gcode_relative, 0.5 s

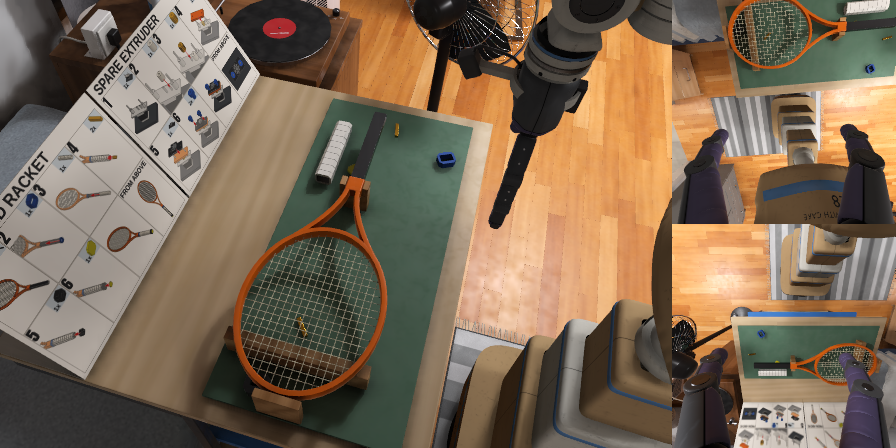R 354 -209 495, 0 0 -100, 0 100 0, 126, tips 0 -74 146, 0 74 147. L 389 97 486, 4 0 -100, 0 -100 0, 126, tips 0 75 146, 0 -74 147. Base. Camera 439 566 975, 18 -55 -82, -95 -33 0

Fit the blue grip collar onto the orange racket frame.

T1 G91 G1 X-0.1 Y-1.5 Z0.2 A0.2 B0.1 C0.0 S126.1
T2 G91 G1 X-0.1 Y-1.5 Z0.4 A0.1 B0.0 C0.0 S126.1
M100 (base) 75.7 -87.5 1.6
